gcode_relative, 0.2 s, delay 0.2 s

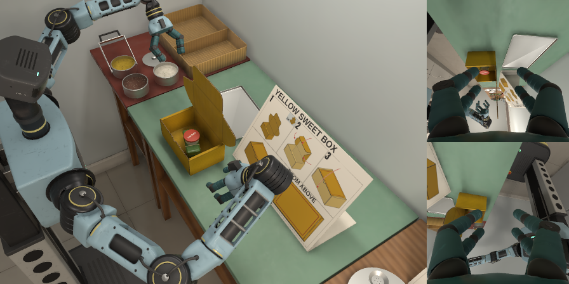R 423 -311 212, -18 62 -76, -96 -28 0, 50, tips 19 -33 131, 19 33 131, -19 33 131, -19 -33 131. L 563 264 217, 4 -62 -79, 100 0 6, 61, tips 19 39 131, 19 -39 131, -19 -39 131, -19 39 131. Base. Camera 96 -804 1065, 34 56 -76, 85 -52 0

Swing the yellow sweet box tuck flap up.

T1 G91 G1 X18.5 Y23.9 Z8.9 A3.7 B0.6 C-2.1 S26.9
T1 M100 (thumb) 0.0 9.5 0.0
T1 M100 (index) 0.0 -9.2 0.0
T1 M100 (middle) 0.0 -9.2 0.0
T1 M100 (ring) 0.0 9.2 0.0
T2 G91 G1 X-2.5 Y-29.5 Z0.6 A0.0 B-0.1 C-0.2 S61.5
